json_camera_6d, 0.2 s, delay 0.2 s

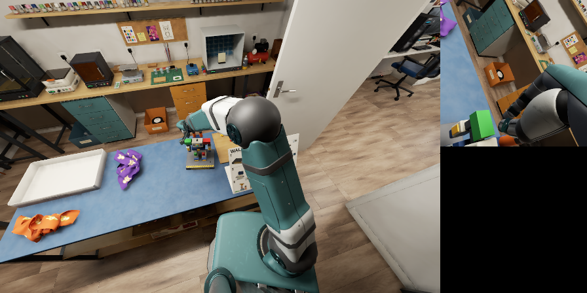R -183 -64 809, 5 45 89, -71 -61 34, 0, tips 15 38 124, 16 52 126, 6 44 74. Base. Head 7 53. Camera 1686, 0 -60 -80
{"arm": {"position": [-0.183, -0.064, 0.809], "rotation": [-0.699, 0.653, -0.293, -0.714, -0.611, 0.343], "gripper": 0.000, "thumb": [0.015, 0.038, 0.124], "index": [0.016, 0.052, 0.126], "middle": [0.006, 0.044, 0.074]}, "base": [0.000, 0.000, 0.000], "head": [0.128, 0.933]}

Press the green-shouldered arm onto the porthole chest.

{"arm": {"position": [-0.178, -0.057, 0.837], "rotation": [-0.819, 0.473, -0.323, -0.573, -0.655, 0.493], "gripper": 0.000, "thumb": [0.015, 0.043, 0.124], "index": [0.018, 0.047, 0.125], "middle": [0.006, 0.044, 0.073]}, "base": [0.000, 0.000, 0.000], "head": [0.130, 0.933]}
